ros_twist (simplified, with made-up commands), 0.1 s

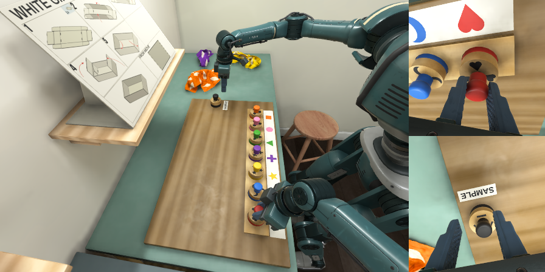R 551 -318 127, 1 0 -100, 0 100 0, 41. L 398 239 78, 38 -18 -91, 42 91 0, 25. Base. Camera 482 496 658, 15 -67 -73, -99 -16 -6

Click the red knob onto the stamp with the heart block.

right_twist: {linear: {x: 0.000, y: 0.000, z: 0.000}, angular: {x: 0.00, y: 0.00, z: 0.00}}
right_gripper: {position: 0.041}
left_twist: {linear: {x: 0.004, y: 0.000, z: -0.070}, angular: {x: 0.00, y: 0.00, z: 0.00}}
left_gripper: {position: 0.001}
cmd_vel: {linear: {x: 0.000, y: 0.000}, angular: {z: 0.00}}
